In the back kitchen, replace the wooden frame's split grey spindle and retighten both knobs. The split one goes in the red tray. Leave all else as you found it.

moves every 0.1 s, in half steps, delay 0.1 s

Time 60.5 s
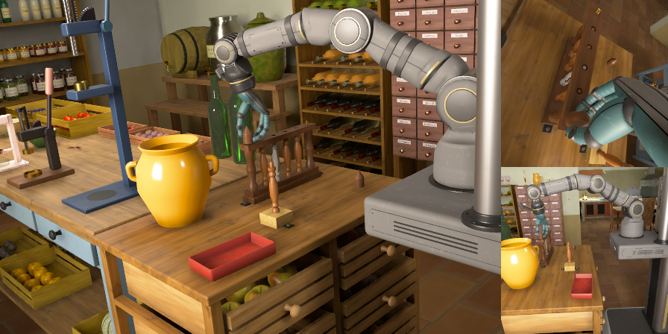C517 R493582585465592483582539541022t514522604i517556605m503556605e555521538

R496498507500358500500t500516495i500493498
R495498506500358500500t499517495i500491498m501494498
R495498506500358500500t499519493i500490497m501493497
R495498503500356500500t499519494
R496498502499358502500
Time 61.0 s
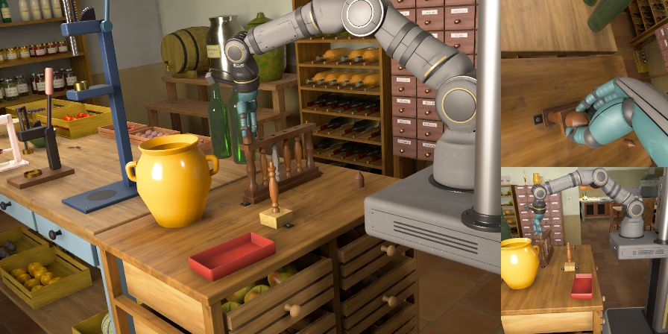C517 R492582585499592461502539592021t514522604i518555605m503556605e561515539

R494498500499358502500e532502536
R496498499499358502500
R497498497500358500500
R497498497500358500500
R498498496498358499500
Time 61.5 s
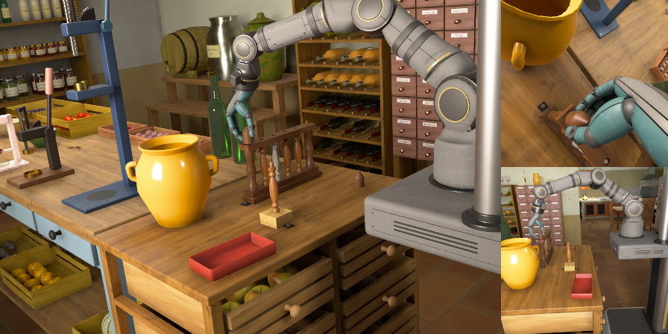C517 R492582585534592482419539545022t514522604i518555605m503556605e566517547

R500498497497358500500
R501498496497358500500
R503498497497358500500
R505498497498358499500
R505498497498356499500
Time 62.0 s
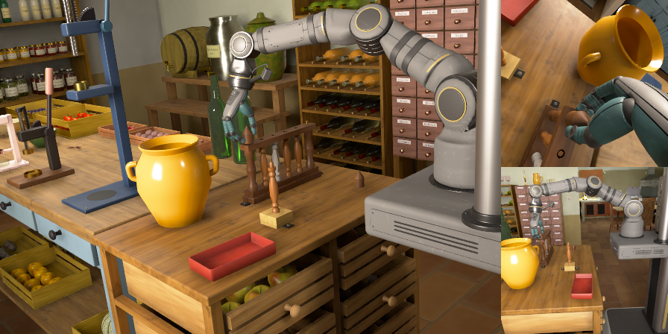C517 R492582584532592522423539450022t515522604i518556605m503556605e564526553

R507498498500356500500
R508498499500358500500t497518494
R508498499501358498500
R509498502500358497500
R509498502500358497500
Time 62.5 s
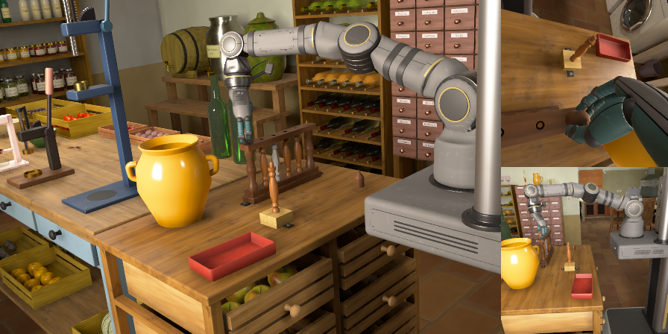C517 R493582585495592539509540409022t515523604i518557605m503557605e557534551

R507496504500362497500
R507494504501382498500
R505490504501410498500e504496498
R503494503500448500500
R502496501500476500500t500510497i499493498m501493498
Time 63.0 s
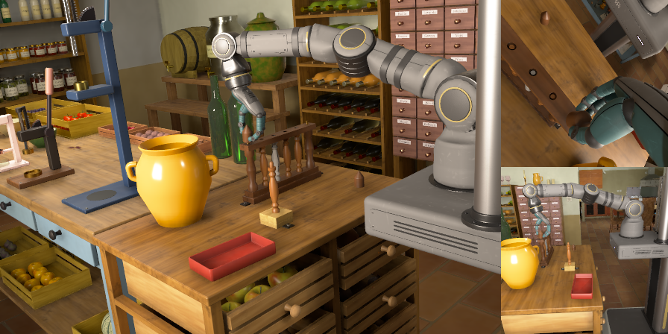C517 R493581585469592524573539444020t511524604i518556605m503558605e555535550

hold
hold
Rt501510497
hold
R502494501500502500500
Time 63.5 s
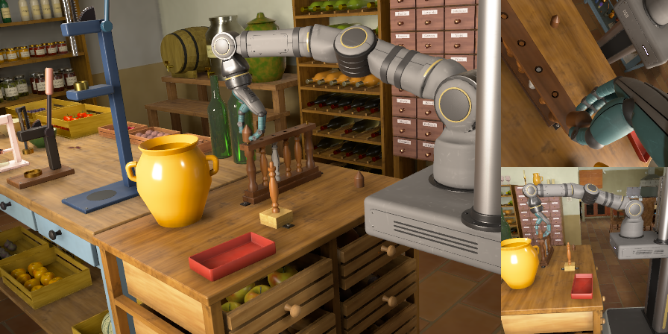C517 R493581585468592523575540447021t511524604i518557605m504557605e556534550

R502486501500504500500t502510498m500493498
R504474498500512500500
R510466495498520499500
R530472484500536500500
R554484475500552500500t502512497
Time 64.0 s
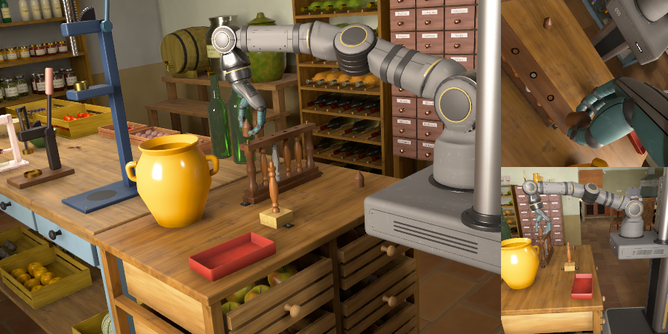C517 R494576584471592526568539438021t512523604i518556605m503556605e557532550

R576496465500566500500
R591506457497578500500t502514496i500492498
R597516452497590500500t502516495i500491497m500493497
R595532455497596500500t502517494i499489497m500492497
R585550460498596499500
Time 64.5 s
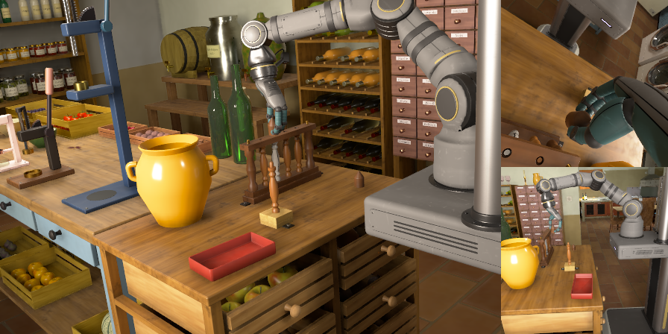C517 R513578575490592539522540411020t513524604i518556605m503556605e581514552

R567572469498592499500
R552590477498588499500t502516495
R539606483499584502500
R532616488499582502500
R528622490500582500500
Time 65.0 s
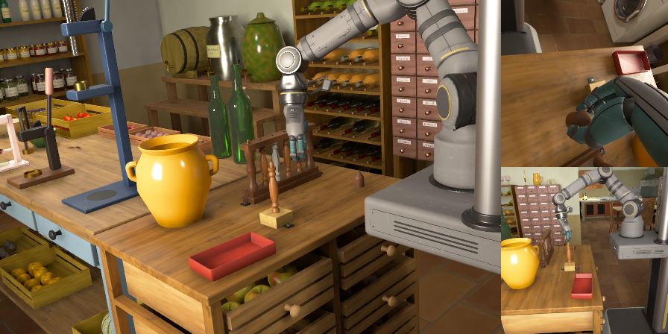C517 R526598570517592536461539417020t513524603i517556605m503556605e589509550

R525618490500576500500
R518596492500558500500
R512570495499536502500
R507546498
R503532500t500513496i500491497m501493497
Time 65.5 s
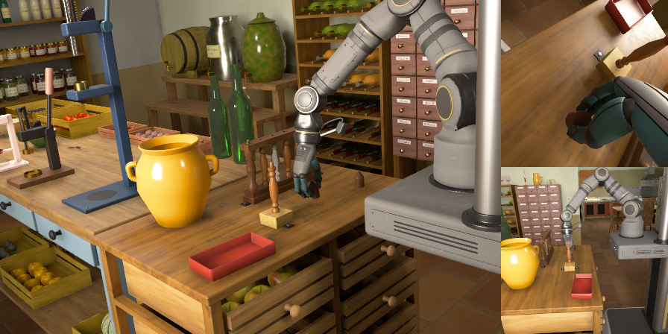C517 R530618568529592525431539439020t513524604i517556605m503556605e586513553

R500520500t500510498i500493498m501494498
R499512502
hold
hold
Rt501514496
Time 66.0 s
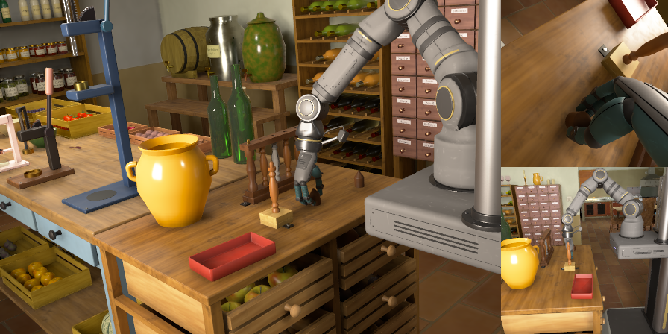C517 R530621568529592526431539439021t513522604i518555604m503556605e585514554

Rt500507498i500497499m500497499
Rt500499500i500501500m500501500
R502502501501502498500
R502500501t500498500i500502500m500502500
R500492500500504500500t500498500i500503500m500503500
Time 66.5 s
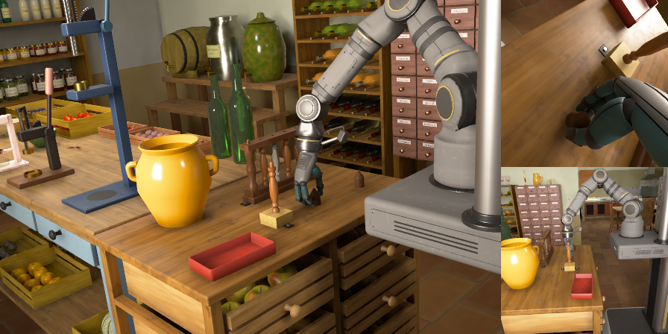C517 R530621568530592526431539439024t513520604i518557604m503557605e585514554

R499480502500506500500t500497500i500504500m500504500
R499462502500512500500t500492500i500510501m500510500
R500442503499516502500t500491500m500509500
R498422509496524507500
R495408517495532514500i500503500
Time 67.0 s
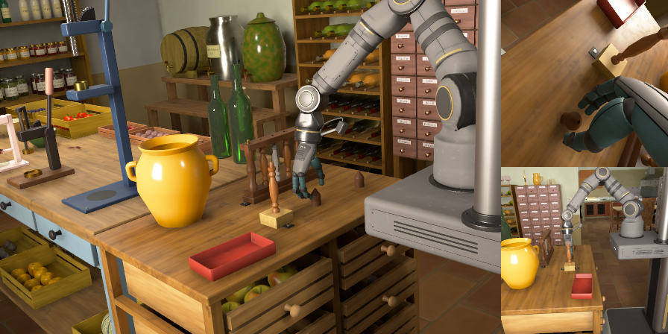C517 R530610569530593521423537448044t512511604i518567605m503568605e588509550

R491394532490538526500
R489384540488544538500
R486378549485546545500
R486376552485548548500
R485382553486548546500
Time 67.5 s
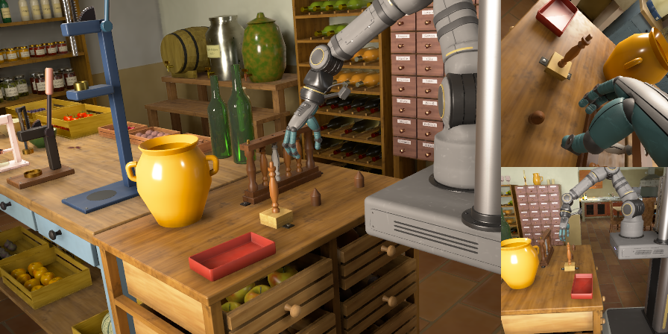C517 R526587576509599507405511472046t512510604i518568605m503568605e602501542

R482392554487552542500
R478418555491560532500
R474448557491566519500
R469480563495574506500
R465502565494578498500
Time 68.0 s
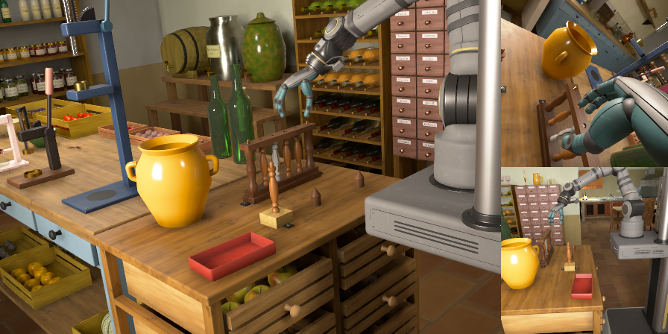C517 R521571588490599501402490518046t512510604i518568605m503568605e604498535

R462516568495582490500
R462524565495582488500
R466530558498572487500
R472536547498558490500
R484544531499538492500
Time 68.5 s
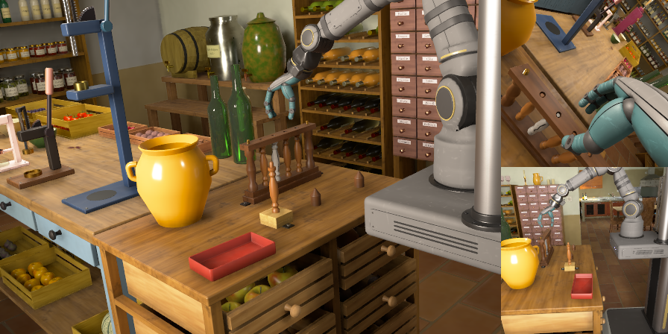C517 R513577602498600500429499570046t512510604i518568605m503568605e586499534

R491550519500522494500
R498552509
R500548503
R502538501
R500526500
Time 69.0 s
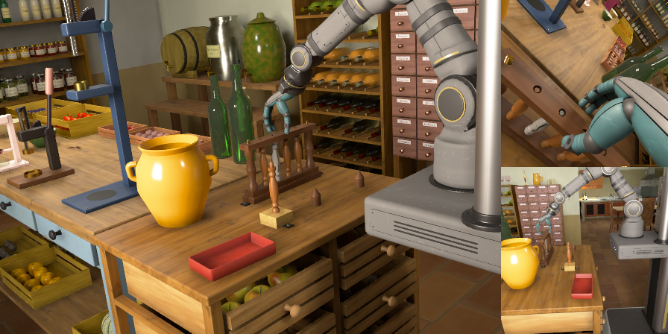C517 R512587603500600500434500575046t512510604i518568605m503568605e580502536

R502514501
hold
hold
hold
Rt500506500i500495500m501495500
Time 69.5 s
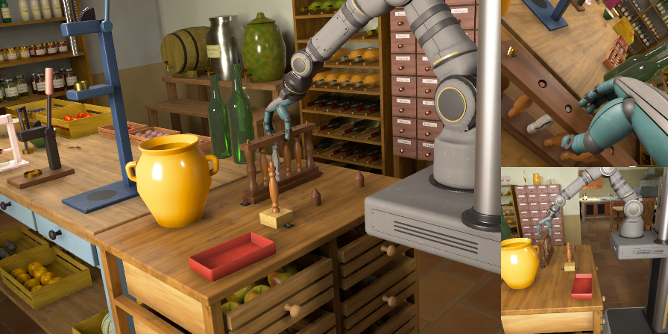C517 R513588603500600500434500575045t512510604i518568605m503568605e579502537

hold
Ri500495500m500495500
Rt500504500i500495500m500495500
Rt500504500i500495500m500495500
Ri500495500m500495500
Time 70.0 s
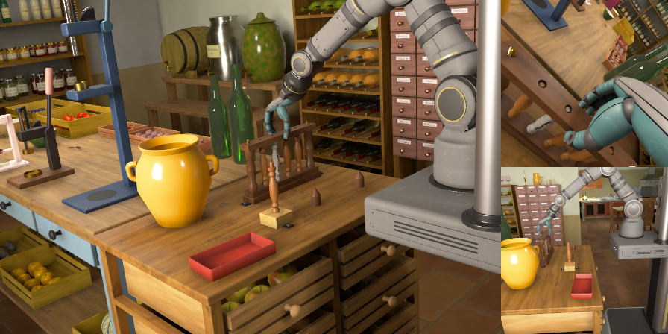C517 R513588603500600500434500575032t513516604i518561605m504561605e579502537

Rt500499500i500495500m500495500
Rt500503500i500498500m500499500
R500496500t501511498i499494498m500498499
R500490500t502519495i499491497m500496498
R500478500t502520495i499489497m500495498
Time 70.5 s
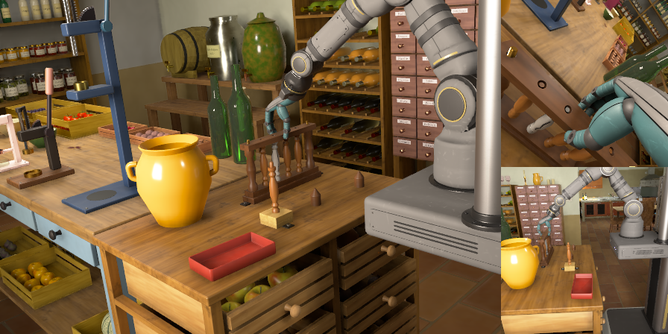C517 R512588603500600500434500575028t513518604i518558605m503559605e579502537

R502468501t502519495i500487497m500493498
R502462501
R502462501e517492493
R500470500t501519495
R500478500
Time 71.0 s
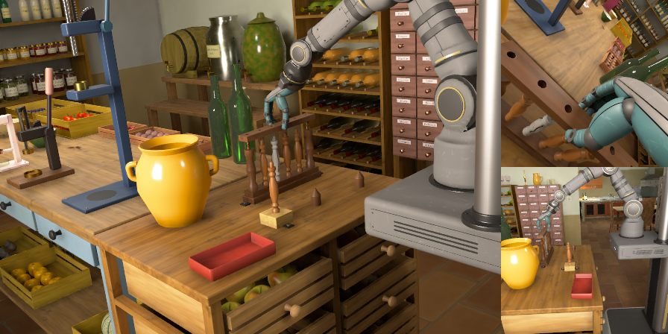C517 R513581603500600500434500575027t513519604i518558605m503559605e582500535

hold
hold
hold
hold
R511500494
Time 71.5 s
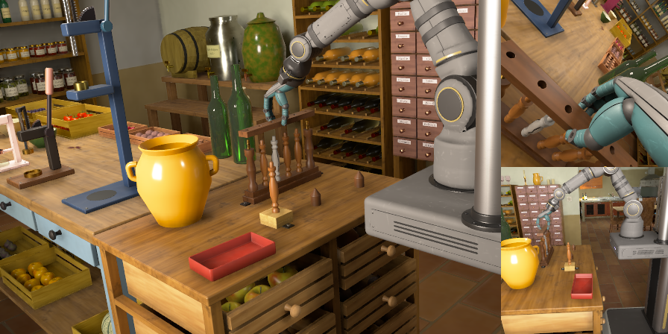C517 R512579603500600500434500575027t512519604i518558605m503559605e582500535

R524500484500502500500
R546500466502502501500
R565504450
R575514441500502503500
R577528442
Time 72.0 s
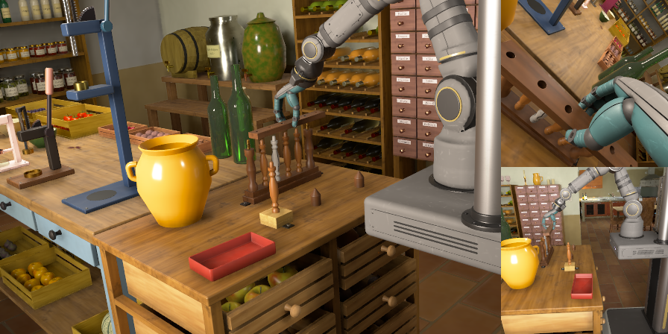C517 R522580595499600501434499575027t512519604i518558605m503559605e588495527

R558556458
R536584473
R516610488
R505622497
R501626498
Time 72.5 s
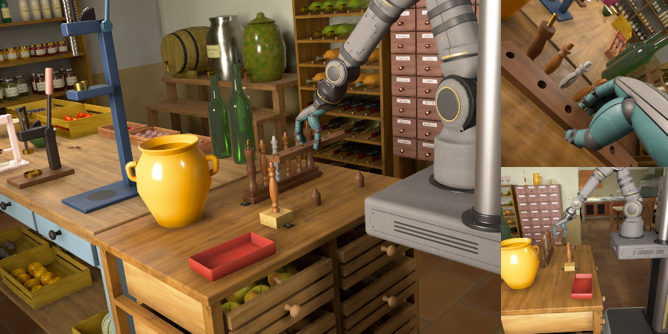C517 R530599589499600500435499576027t512519604i518558605m503559605e586497529

R502622501
R502602501
R500576500
R500550500
R500534500
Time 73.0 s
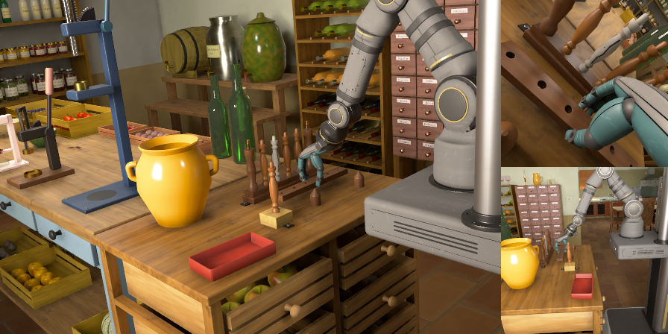C517 R530620589499600500435499576027t512519604i518558605m503559605e575506540

R500520500
R500512500
hold
hold
hold
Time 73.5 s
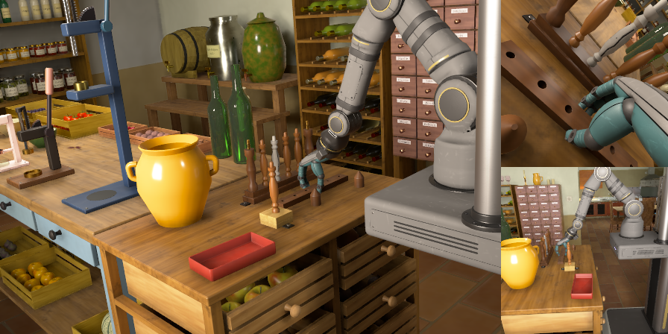C517 R530623589499600500435499576027t512519604i518558605m503559605e574508542

Rt501510498i499494498m500496499
Rt501500500i500499500m500499500
Rt500499500i500501500m500501500
Rt500499500i500502500m500502500
R502494501t500499500i500502500m500503500
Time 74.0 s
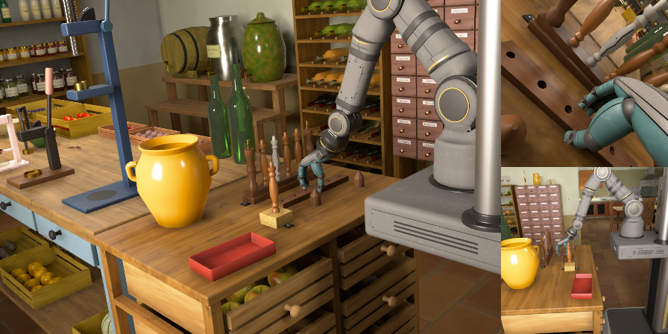C517 R530623589499600500435499576031t512516604i518560606m503560605e574508542

R502484501t500498500i500503500m500503500
R503464500502498501500t500492500i500508500m500507500
R503450497506494500500t500493500
R498446493521478500500t500496500m500505500
R494452492538460499500
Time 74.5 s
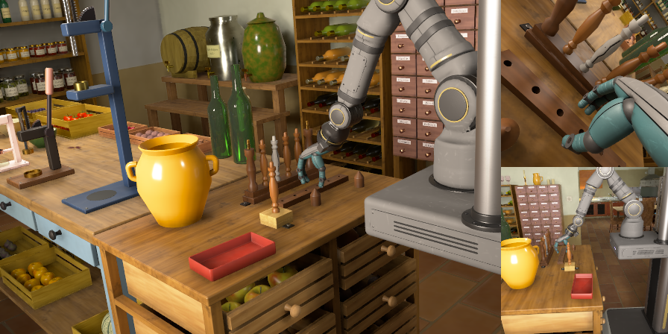C517 R531616589499600505432496573045t512510604i518567606m503567605e577503537

R492462491551446499500
R492474491555442501500
R492482493551446499500
R492488493547452501500
R494490495547452501500
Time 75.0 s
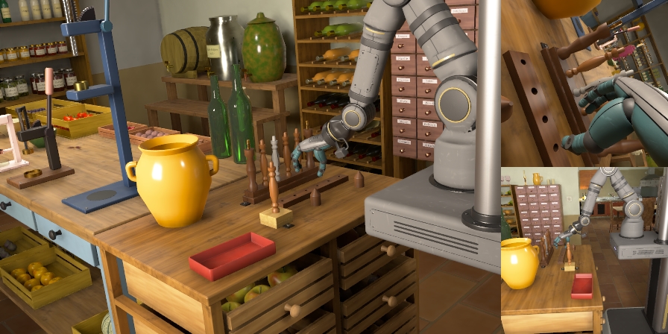C517 R528609588488590543408473530046t512510604i518568605m503568605e578502535

R494492495550448501500
R493492496554444499500
R493492496558440500500
R494492498561438500500
R494492498561438500500
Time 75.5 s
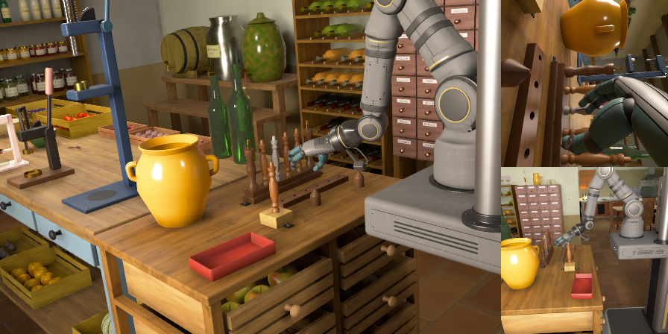C517 R526607588466568565406472481046t512510604i518568605m503568605e575506541

R493492499559438499500
R493492499558438500500
R496494502555442501500
R496494502550448501500
R496496502538460499500
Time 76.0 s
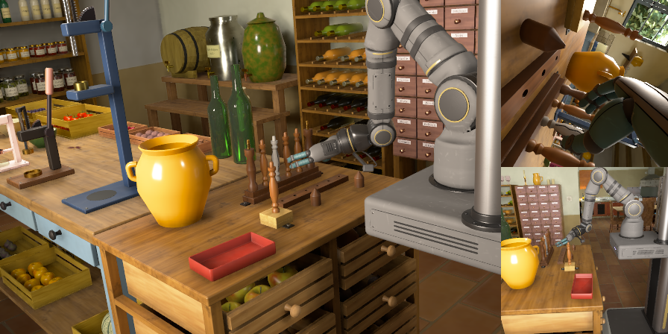C517 R524604587436538566426491433046t512510604i518568605m503568605e573513547

R499496502527472500500
hold
hold
hold
R497500503t500504500i500497500m500497500
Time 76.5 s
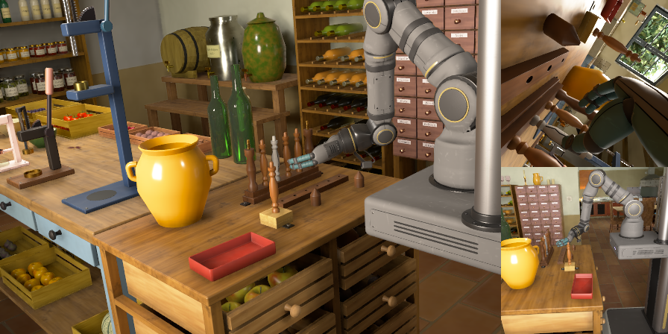C517 R523603587428531562435500424046t512510604i518568605m503568605e573514549

R493502505t500510500i500492500m500491500
R489504509t500503500i500496500m500496500
R484506512t501507499i500496499m500498499
R480508517t500501500i500497500m500498500
R479508518t500504500i500495500m500495500
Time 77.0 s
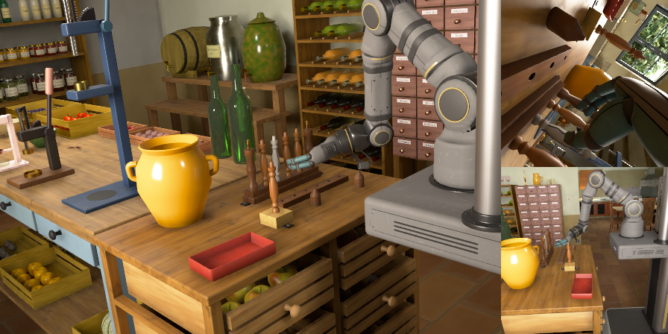C517 R521604589428531562435500424032t513518604i518562605m503563605e572516549

R477510520500498500500t500503500
R477510520t500504500i500496500m500496500
R477510520t501505499i500496499m500498499
R476510521t501512498i499492498m500496499
R475510523t500499500i500499500m500499500
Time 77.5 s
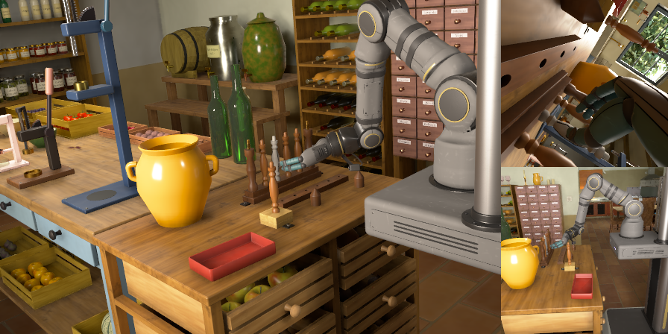C517 R516607594427531561436500423019t513524604i518554605m503557605e570519551

R475512523t500505499i500497499m500498499
R476510521t499495501i500504501m500501500
R479510518m500501501
R483506514
R488504511
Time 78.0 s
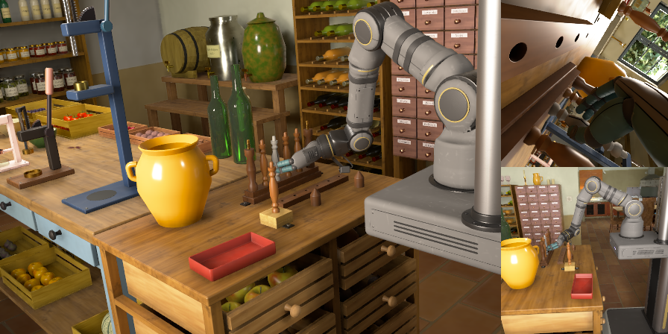C517 R510609598427531561436500423021t513523604i518556605m503556605e568523553

hold
hold
hold
Rt500503500i500498500m500496499
R500500500498502499500t500505500i500496500m500494499
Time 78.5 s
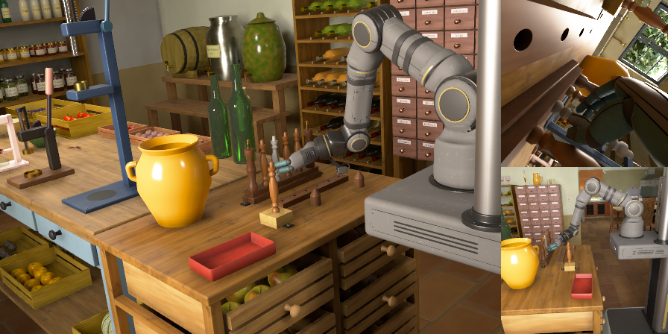C517 R510609599427531561436500423021t512522604i518556605m503556606e568524553

Ri500496500m500494500
Rt500504500i500496500m501500500
Rt500499500i500495500m500501500
hold
R500496500t500502500i500499500m500498500
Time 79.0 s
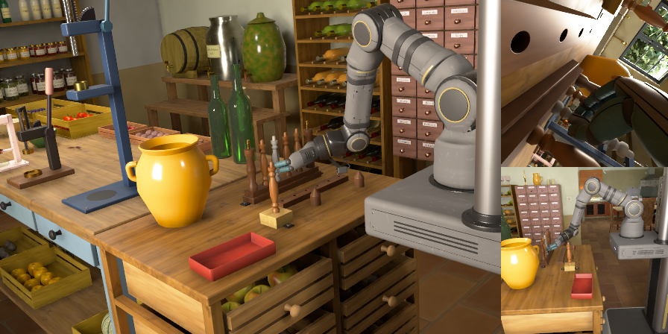C517 R509609599428532562435500424016t512524605i518551606m503554605e567524553

R502494501t501510497i500496498m500496498
R502488501t501514496i500493497m500495498
R502480501t501512496
R500474500t500512496i499492497
R500472500t500514495i499490496m500495498
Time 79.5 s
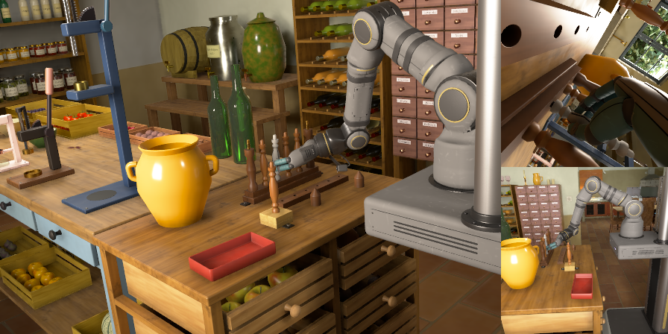C517 R510606599428532562435500424012t514527604i518551605m503552605e568522552

R500472500t500516495i499489496m501494498
R503474500t501518494i499488496m501493498
R502480501t502520493i499487495m501493497
hold
hold
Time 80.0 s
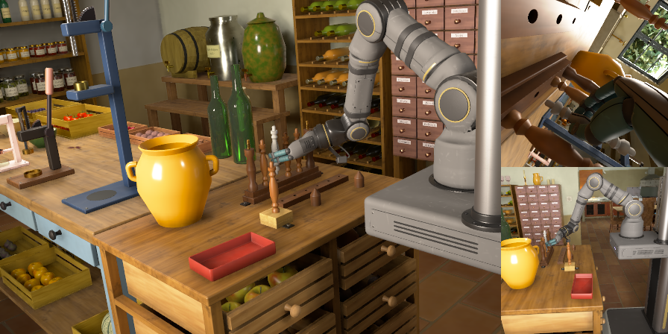C517 R510602599428532562435500424011t513527604i517550605m504552605e569518550

Rm500493497
hold
hold
R505498494t501518493i500488495
R512498486t501516494i500489496m500494498
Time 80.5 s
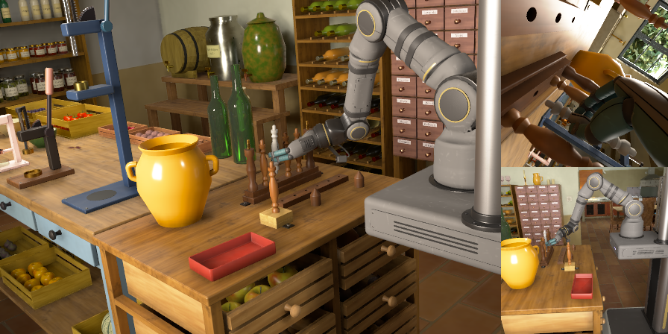C517 R510602599428532562435500424011t513527604i517550605m504552605e569518550

R524494473i500490496
R534490461t501515495
R542478449497502500500i499491496
R542464443493506502500t501514496i499491497
R519446448478516504500m500494498
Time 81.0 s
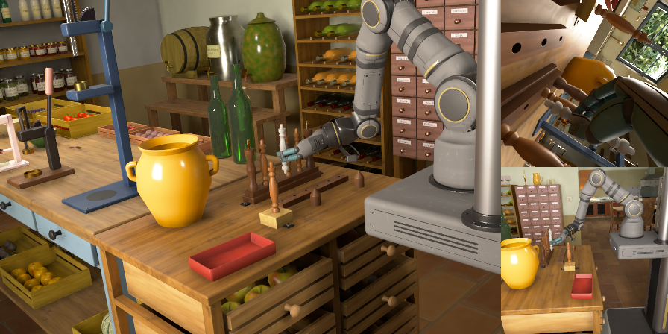C517 R517598590429532562434499425012t512527604i518550605m503552605e573511546

R491432455461528505500
R466424463445536508500
R455420466437542509500
R451420468435544510500
R450420469434546512500
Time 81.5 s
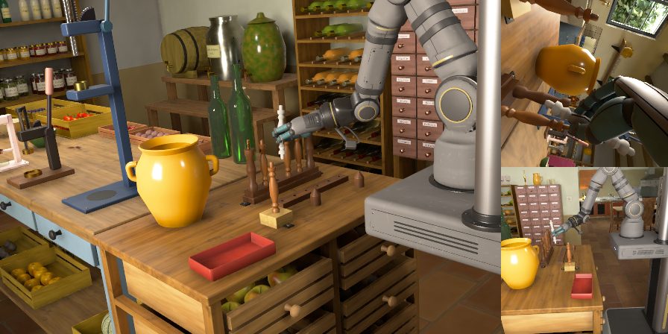C517 R512583581444553563418470452012t512527604i518550605m503552605e581498529

R450422469435546510500
R450424469435546510500
R452434464437544509500
R453448459440542508500
R456468451445538505500
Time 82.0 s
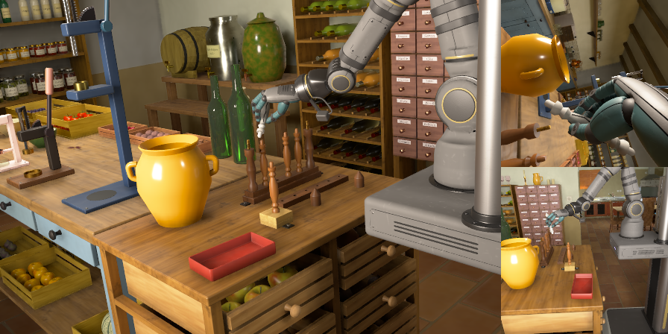C517 R501569573458578548412452502012t512527604i518550605m503552605e589492515

R458486442449534503500
R462510427453530502500
R466532417456526502500
R468550409462524501500
R471562406463522500500
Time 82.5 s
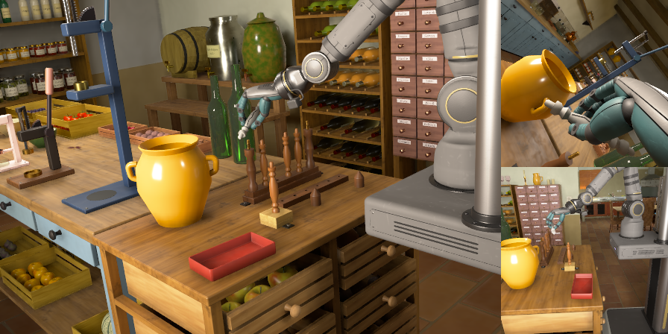C517 R493572556465590526418457538012t512527604i518550605m503552605e588492511

R471568403464522498500
R471570403464520498500
R471570403464520498500
R472570404464520498500
R472570401464520498500
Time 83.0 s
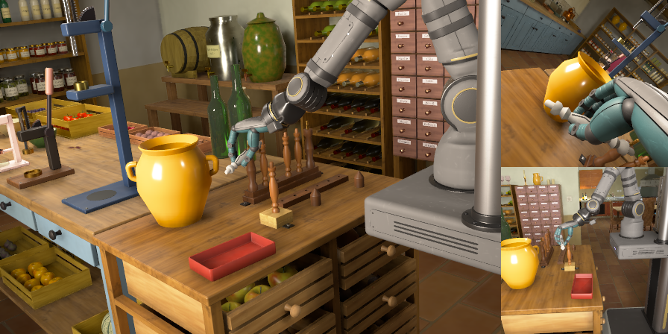C517 R486587533469595506425472559012t512527604i518550605m503552605e577495512

R472570401466520499500
R472570401466520499500
R474568403466520499500
R474564408467518498500
R477558416470516498500
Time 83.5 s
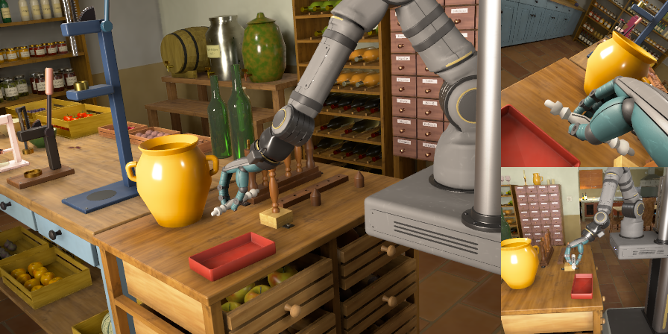C517 R480603510470594486435490575012t512527604i518550605m503552605e563502511

R483544437477512499500
R489530458484508500500
R494514479492504501500
hold
hold
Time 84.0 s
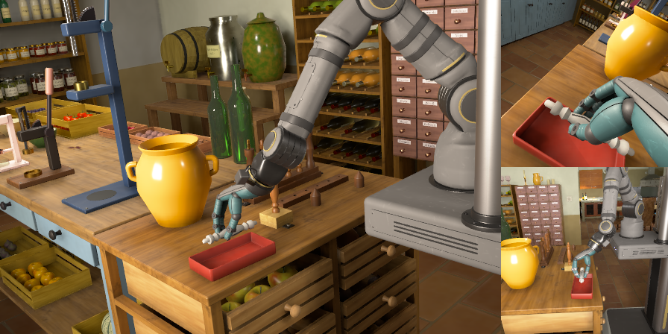C517 R477610500469592477440500580012t512527604i518550605m503552605e556507509

hold
hold
hold
R502498504
R500498506
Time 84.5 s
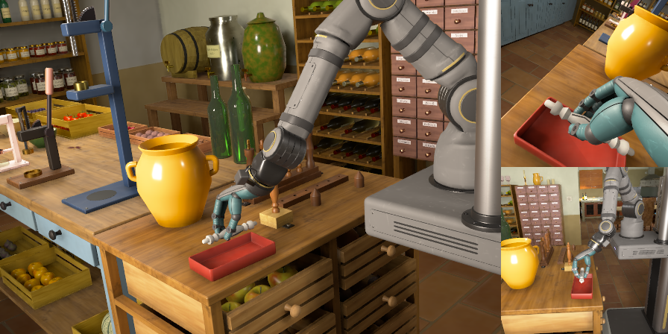C517 R477609500469592477440500580012t512527604i518550605m503552605e556507509

hold
hold
Rt502514495i499492497m501494497
R502498501
hold
